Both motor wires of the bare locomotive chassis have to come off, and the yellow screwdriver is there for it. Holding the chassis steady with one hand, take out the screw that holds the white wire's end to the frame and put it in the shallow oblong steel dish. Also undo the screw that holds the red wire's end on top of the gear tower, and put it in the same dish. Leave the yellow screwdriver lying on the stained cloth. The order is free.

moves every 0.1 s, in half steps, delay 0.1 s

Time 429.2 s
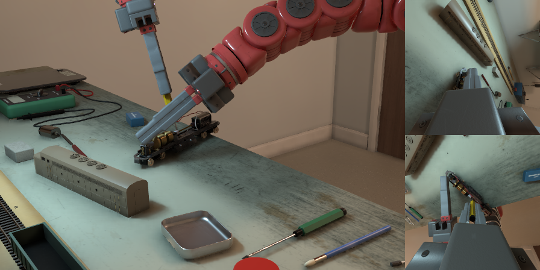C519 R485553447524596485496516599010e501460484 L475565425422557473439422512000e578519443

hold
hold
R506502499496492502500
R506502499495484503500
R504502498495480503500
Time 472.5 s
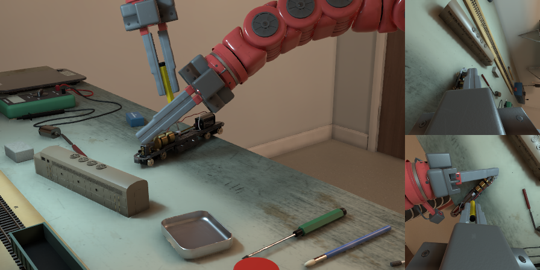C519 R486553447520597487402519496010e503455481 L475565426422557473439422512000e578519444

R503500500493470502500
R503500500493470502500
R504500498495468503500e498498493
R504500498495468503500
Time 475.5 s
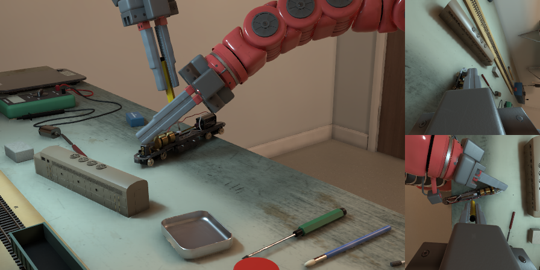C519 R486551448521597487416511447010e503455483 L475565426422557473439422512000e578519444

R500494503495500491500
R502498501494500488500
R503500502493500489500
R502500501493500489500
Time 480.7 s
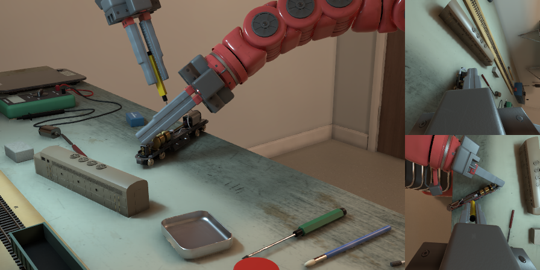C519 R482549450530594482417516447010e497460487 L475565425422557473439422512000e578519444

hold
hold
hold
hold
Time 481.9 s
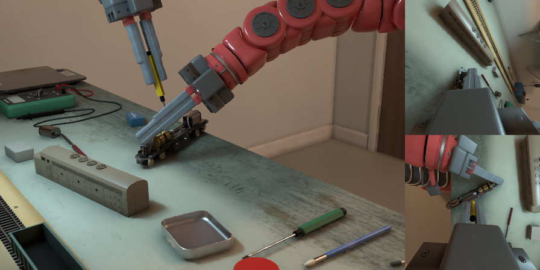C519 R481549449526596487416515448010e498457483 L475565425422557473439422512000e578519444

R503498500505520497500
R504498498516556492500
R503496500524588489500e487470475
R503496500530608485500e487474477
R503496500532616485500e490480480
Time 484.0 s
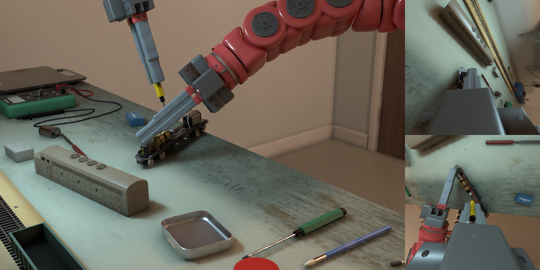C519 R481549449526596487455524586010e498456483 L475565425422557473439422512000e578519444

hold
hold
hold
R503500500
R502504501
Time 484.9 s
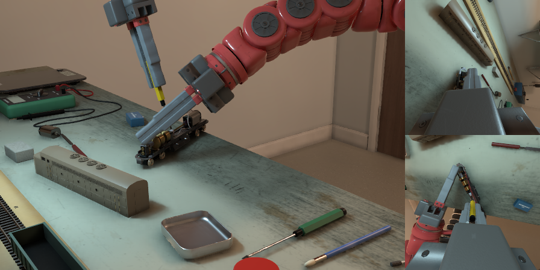C519 R481551449526596487449525582010e498458483 L475565425422557473439422512000e578519444

R504508498
hold
hold
hold
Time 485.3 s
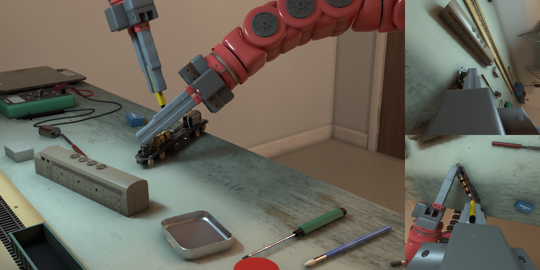C519 R482552449526596487449525582010e498459482 L475565425422557473439422512000e578519444

R504498498
R506500499
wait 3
R504498498
R506498499
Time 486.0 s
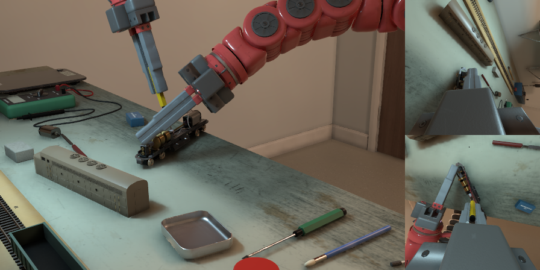C519 R482553449526596487449525582010e498459482 L475565425422557473439422512000e578519444

hold
hold
hold
hold
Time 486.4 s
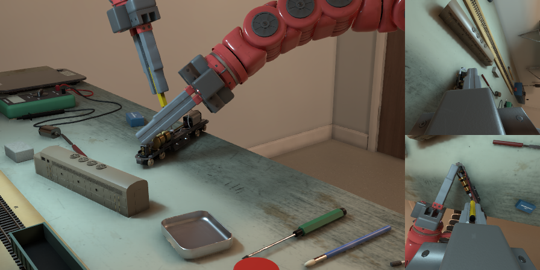C519 R482553449526596487449525582010e498459482 L475565425422557473439422512000e578519444

R502498497
hold
R502500497
hold
R503500500
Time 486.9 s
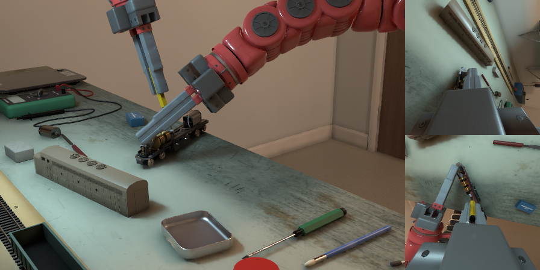C519 R482553448526596487449525582010e498460482 L475565425422557473439422512000e578519444

hold
hold
R503502500497492500500
R503500500496484502500
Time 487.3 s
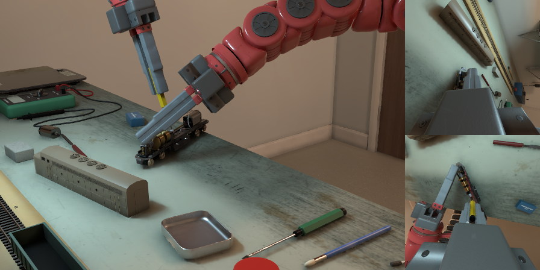C519 R482553448526596487449525582010e498460482 L475565425422557473439422512000e578519444

R504500498495478503500
R504500498493476505500
R506500499493476505500
R504500501492476504500
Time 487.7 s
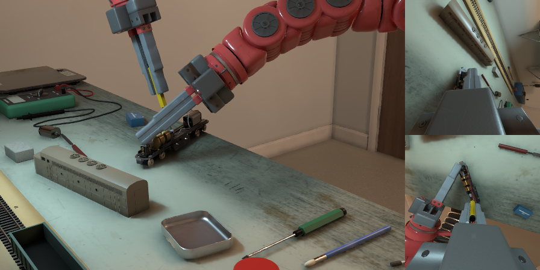C519 R482553448526596487440527575010e498461482 L475565425422557473439422512000e578519444

R504500501493476502500
R504500501495478503500
R506500499498484503500
hold
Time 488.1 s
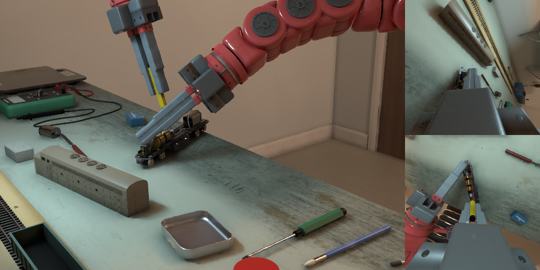C519 R482553448526596486430528566010e499462483 L475565425422557473439422512000e578519444

R504500501500496500500
hold
hold
hold
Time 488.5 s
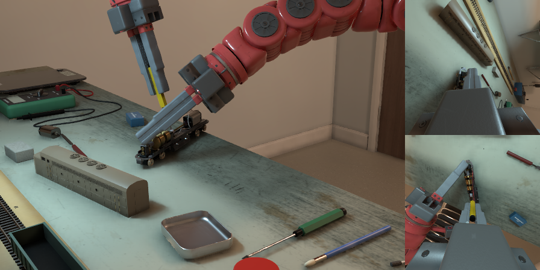C519 R482553448526596486428529564010e499462483 L475565425422557473439422512000e578519444

R504500498499488502500
R506500499495478503500
R503500500492468504500
R504500501491466505500
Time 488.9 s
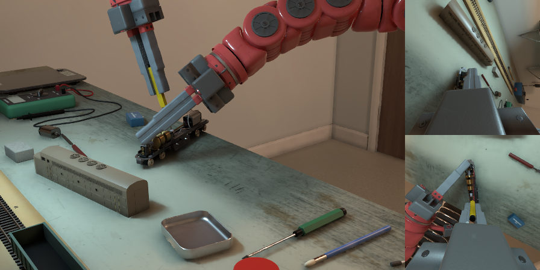C519 R482553448526596487424529558010e499462483 L475565425422557473439422512000e578519444

R503500500491464505500
R503500500491464505500
R503500500491464505500
R503500500491466505500
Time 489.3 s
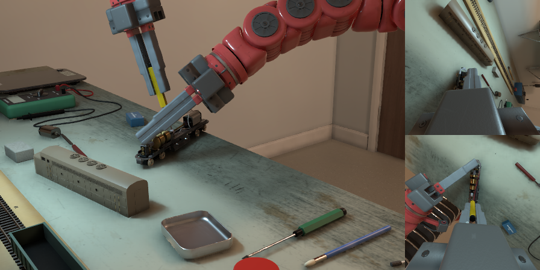C519 R482553448526596487413530540010e500464484 L475565425422557473439422512000e578519444

R506500499493476505500
R504500501496486502500
hold
hold
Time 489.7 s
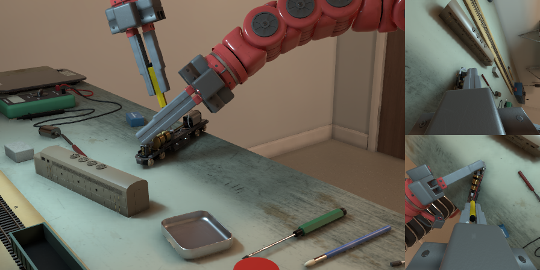C519 R482553448526596486408529528010e500464484 L475565425422557473439422512000e578519444

R504500498
hold
hold
R504500498499490502500
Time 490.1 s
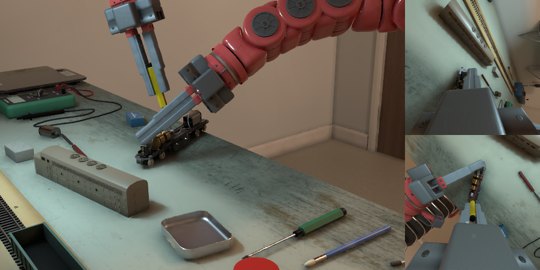C519 R482553449526596487408529527010e500465484 L475565425422557473439422512000e578519444

R504500498495478503500
R504500498492468504500
R506500499491466505500
R506500499491464505500
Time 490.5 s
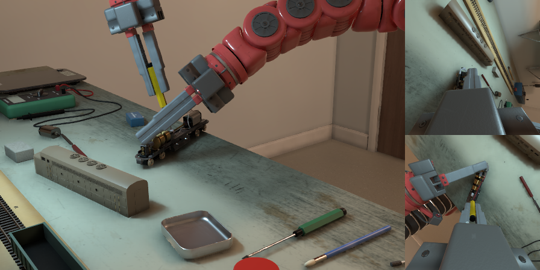C519 R482553448526596487405528515010e500465484 L475565425422557473439422512000e578519444

R506500499491464505500
R506500499491464505500
R504500501489464504500
R504500501489464504500
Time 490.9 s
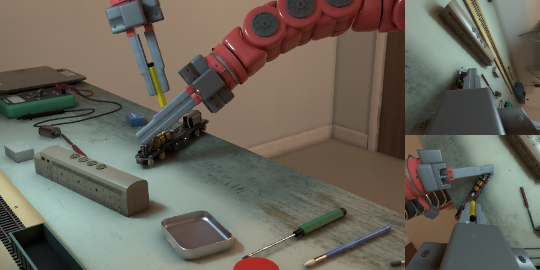C519 R482553448526596487403525495010e501465484 L475565425422557473439422512000e578519444

R503500500490464503500
R502500497492464504500
R502500497492466504500
R504500498493476505500
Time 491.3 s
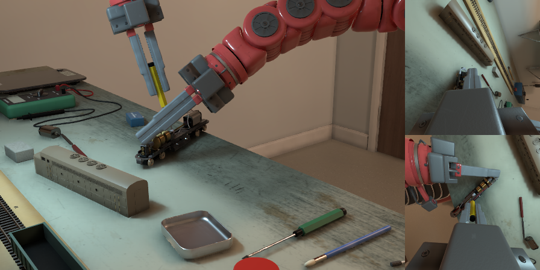C519 R482553449527595487406523474010e501467485 L475565425422557473439422512000e578519444

hold
R504500498499494502500
hold
hold
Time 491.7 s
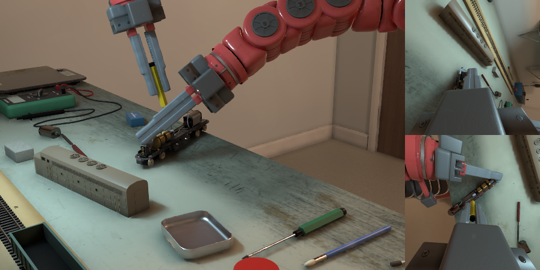C519 R482553448526596487408520466010e501466485 L475565425422557473439422512000e578519444

hold
hold
hold
R503500500496486502500
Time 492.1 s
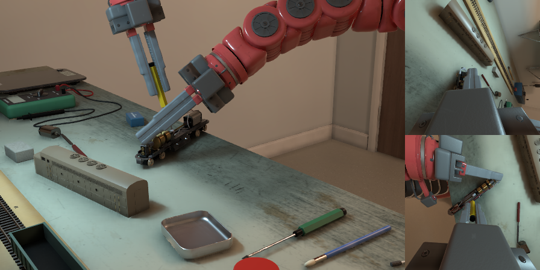C519 R482553448526596487408521466010e501467484 L475565425422557473439422512000e578519444

R503500500492470504500
R503500500488458506500
R503500500487454507500
R503500500487454507500
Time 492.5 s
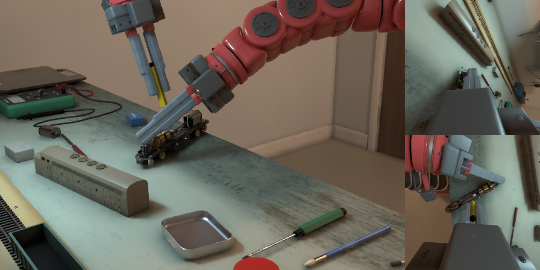C519 R482553448526596487414517451010e501467484 L475565425422557473439422512000e578519444

R503500500487454507500
R502500497488452506500
R502500497488452506500
R506500499487452507500
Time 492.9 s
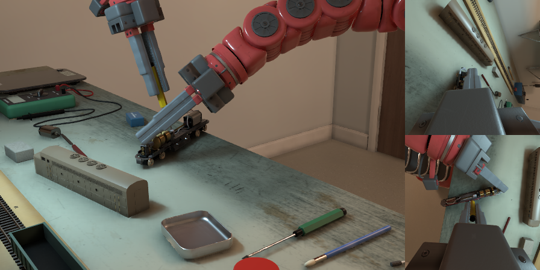C519 R482553448526595487430510429010e501467484 L475565425422557473439422512000e578519444

R506500502487456507500
R506500502491468505500
R504500501
R503500500500492500500
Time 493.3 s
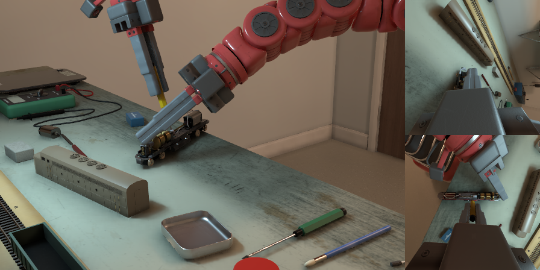C519 R482553448526596486447502415010e502468485 L475565425422557473439422512000e578519444

hold
hold
hold
R504496501
R504494501
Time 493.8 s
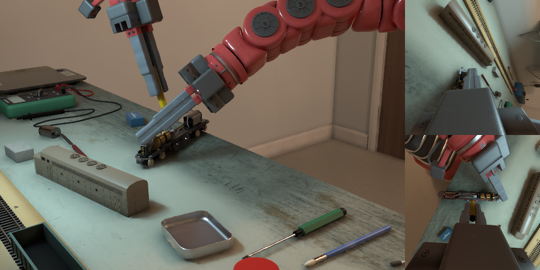C519 R482553448526596486449502414010e501468484 L475565425422557473439422512000e578519444

R502492501
R499490502
hold
hold
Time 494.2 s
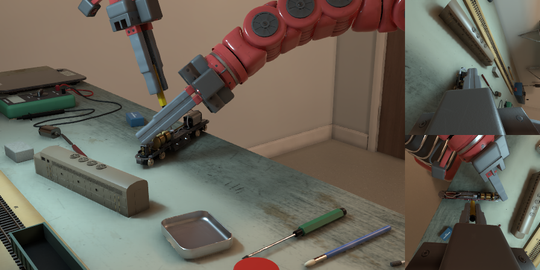C519 R482552448526596487449502414010e501467484 L475565425422557473439422512000e578519444

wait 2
R503496500
R502496501500500497500
hold
R500498503498500496500
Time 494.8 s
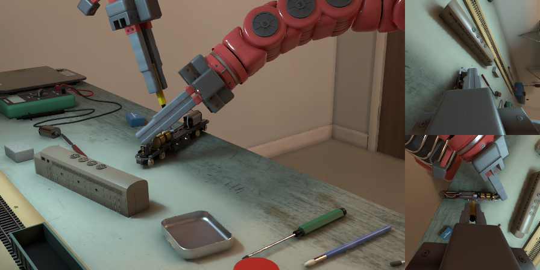C519 R481552449526596487449502414010e501467484 L475565425422557473439422512000e578519444

hold
hold
hold
hold
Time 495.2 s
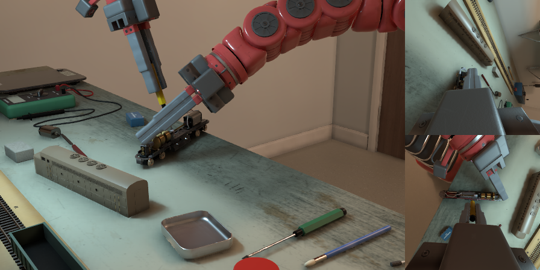C519 R481552449528595486449503414010e500468485 L475565425422557473439422512000e578519444

hold
R503498500512542494500
R503498500524584489500
R503496500535618484500
R503496500538628481500
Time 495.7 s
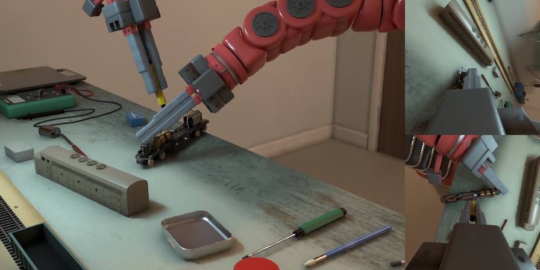C519 R481552449528595486429511431010e500468485 L475565425422557473439422512000e578519444

R503496500539632480500
R504498501539634480500
R506498499540634481500
R504498498542634479500
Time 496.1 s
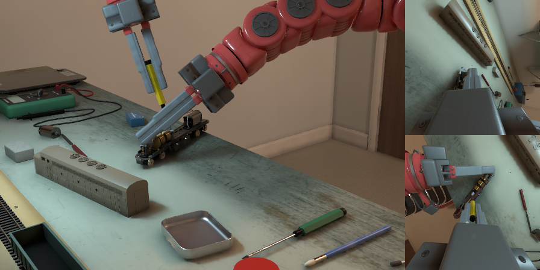C519 R481552449528595486404528501010e500468485 L475565425422557473439422512000e578519444

R503496500540634478500
R504496501539634480500
R503496500540634481500
R504496501540634481500e492488497
